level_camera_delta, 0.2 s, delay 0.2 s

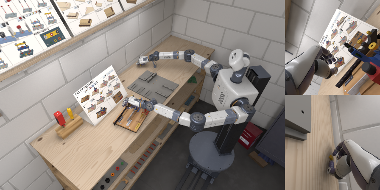R -33 1249 1738, -34 80 49, -93 -21 -31, 10, tips 17 29 106, 18 65 108, 7 43 74, -10 40 67, -21 39 60. L -122 1116 1025, -63 77 5, 60 54 -59, 18, tips 15 -31 124, 21 -64 125, 4 -63 125, -12 -64 122, -27 -66 110. Base. Camera 1253, 0 70 72, 100 1 0

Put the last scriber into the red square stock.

R500502501500500500492t501505500i501493500m500500500r500500500l501500499 L500500500500500500501t500500500i500499500l500500500
